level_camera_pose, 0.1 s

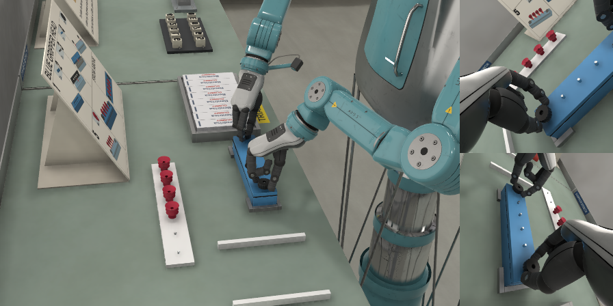R 57 747 1248, 0 100 0, -47 0 -88, 11, tips 16 29 124, 16 65 125, 6 45 62. L 92 747 1059, 0 100 0, 100 0 8, 3, tips 0 -35 124, 30 -62 126, 7 -45 69. Base. Camera 805, 2 54 84, 100 -3 0
R514687562500600500453500412011t500500500i500500500m500500500 L523687515500600500600500508003t500500500i500500500m500500500 B500500500

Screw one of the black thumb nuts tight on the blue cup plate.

R514687562500600500453500412000t500511497i502487496 L523687515500600500600500508009t501506500i498495499m500500499
